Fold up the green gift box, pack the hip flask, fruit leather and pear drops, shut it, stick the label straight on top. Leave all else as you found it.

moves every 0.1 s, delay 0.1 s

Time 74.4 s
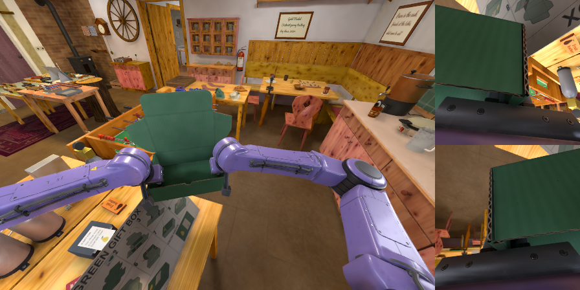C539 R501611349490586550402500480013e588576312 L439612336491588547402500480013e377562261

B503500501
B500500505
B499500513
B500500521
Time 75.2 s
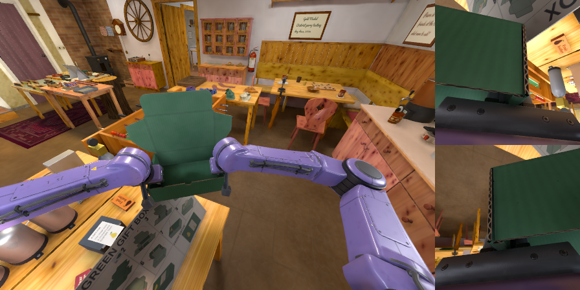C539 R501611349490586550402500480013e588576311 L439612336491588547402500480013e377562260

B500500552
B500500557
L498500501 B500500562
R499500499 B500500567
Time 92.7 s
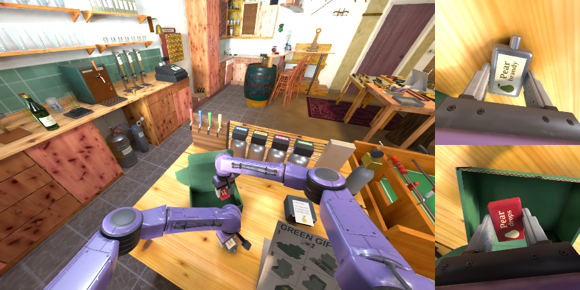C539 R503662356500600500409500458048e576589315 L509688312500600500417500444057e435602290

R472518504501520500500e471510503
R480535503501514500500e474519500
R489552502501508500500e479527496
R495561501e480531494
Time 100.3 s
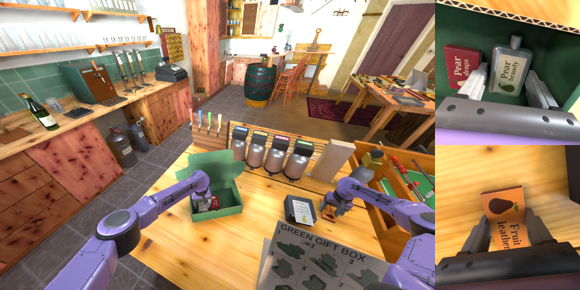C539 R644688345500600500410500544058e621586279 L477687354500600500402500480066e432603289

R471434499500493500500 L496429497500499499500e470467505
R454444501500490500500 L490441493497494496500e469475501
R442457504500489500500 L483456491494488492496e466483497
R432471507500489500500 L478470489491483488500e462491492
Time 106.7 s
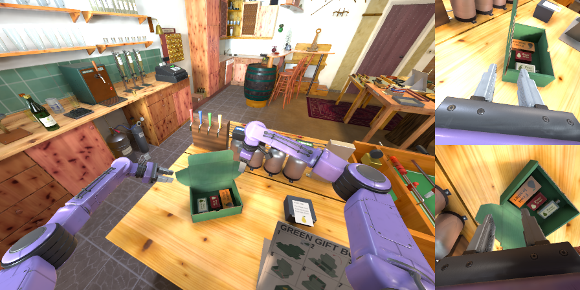C539 R529631373490599503456498410046e592579310 L441645369585549517519500402038e396599278

R505493530502476502497e479504510
R502506527502479501500e478511509
R500517521502484501497e482511507
R499519513502490500500e488511504
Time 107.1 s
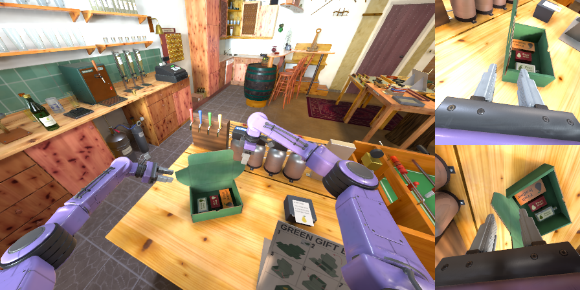C539 R531628383487599501481499402040e585579313 L441644369585549517519500402038e396599277

hold
R500505502501498500500
hold
R500500500
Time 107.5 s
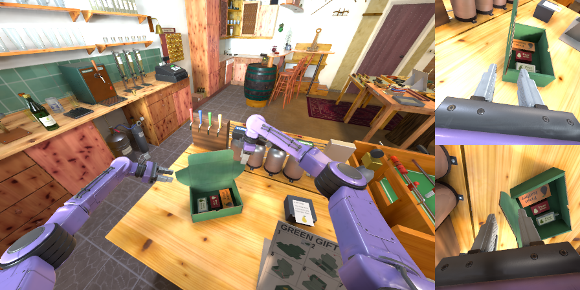C539 R531632386487599501490500401037e582582314 L441644369585549517519500402038e396599277

hold
hold
Le499495501
Le498489503
Le497483504
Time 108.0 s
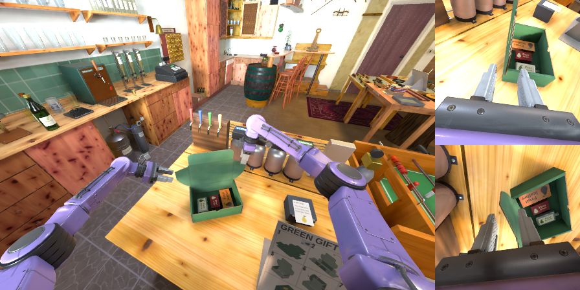C539 R531632386486599501490500400037e582582314 L441644369586549517519500402038e396599277

Le498480505
Le499480505
Le501479506
Le502480506
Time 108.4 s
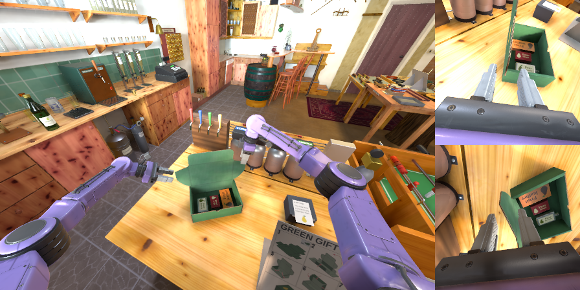C539 R531632386486599501490500400037e582582314 L441644369586549517519500402038e395593279

Le504480507
Le505482507
Le507481507
Le507483506
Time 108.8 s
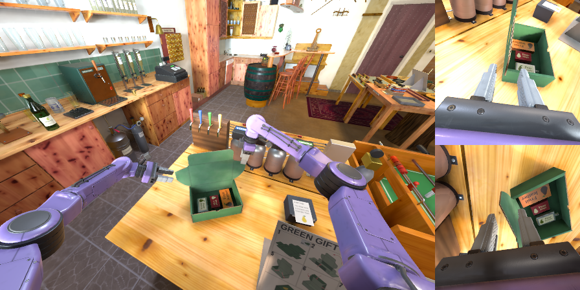C539 R531632386486599501490500400037e582582314 L441644369586549517519500402038e396587281

hold
hold
hold
hold
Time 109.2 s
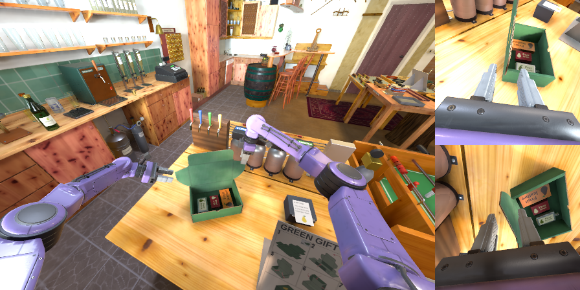C539 R531632386486599501490500400037e582582314 L441644369585549517520500402038e398583283

hold
R498511501499500500500 L510506502499500499500
R496523502 L520512504
R495533503498501500500 L529517506498500499500
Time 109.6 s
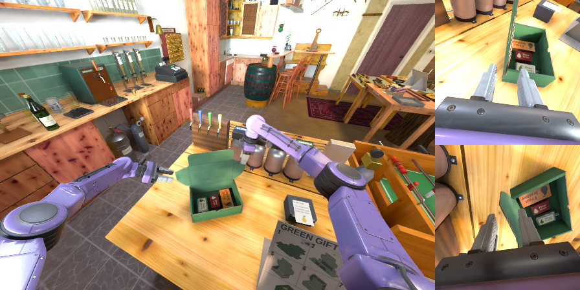C539 R531633386486599501490500400037e582582314 L441644369586549517520500402038e398583283

R495535503498501500483 L530518507498499499478
R496526500 L523514504498494500500
R498515496 L514507500499488500468
R500505493500504500500 L506502495500483500500
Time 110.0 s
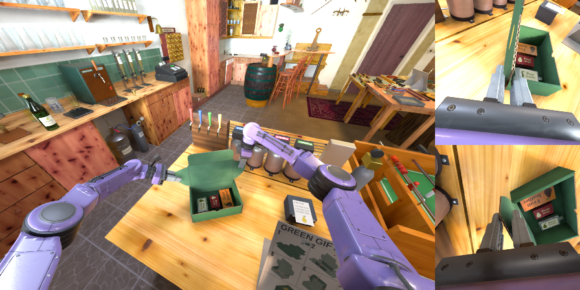C539 R529644386486599499489497401020e578585314 L450650371586548518522498403007e403587285

R500500491500507500480 L505501492500480500500
R500500492500507500500 L506501491500478501500
R502500493500506500500 L506501492499476501500
R501500493500510499500e509503496 L507501492499475501500
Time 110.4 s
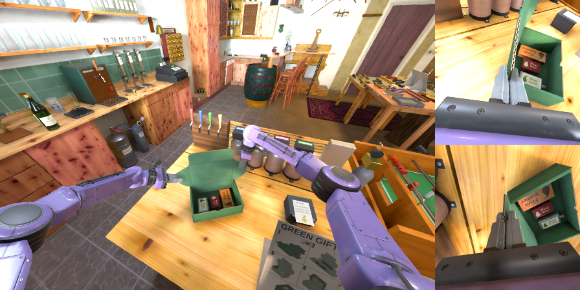C539 R529644384486599500484498401006e582586314 L452650370579548537543498410006e394580281

R500500491500516499500e510500497 L508501492499475501500
R499500491500522499500e510498497 L509501492500475501500
R497500491499524499500e508497497 L509501492500475501500
R496500491499525498500 L509501493500475501500
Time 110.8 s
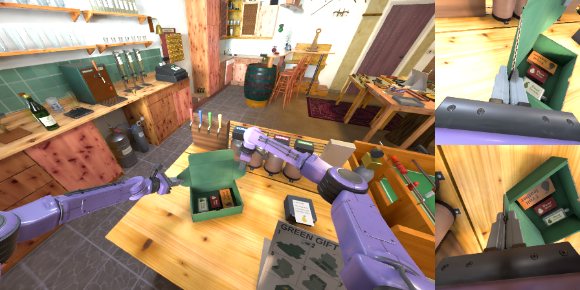C539 R529644382486599503467498406006e585586313 L453650367566549557567498425006e386576274

R495500492499525498500 L509501494499476501510
R495500492499524498500 L508501496498477501507
R494500492499523499500 L508501497496477502500e499529493
R494500493499523499500 L507500497495477503500e504521500
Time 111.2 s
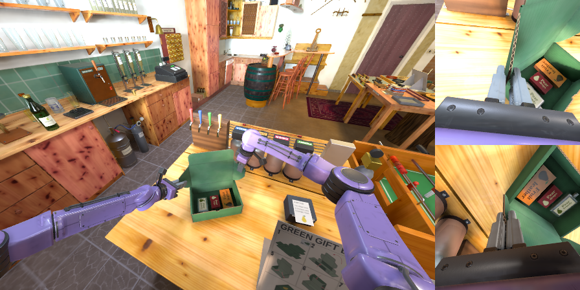C539 R527644379488599506446498416006e587585312 L455650365550551570582498443013e381584268

R494500493499522499500 L507499497495478503500e508514506
R494500493499522499500 L507499498495478503500
R493500494499522499500 L508499498495478502500
R493500494499522499500e496499502 L508498499494477502500
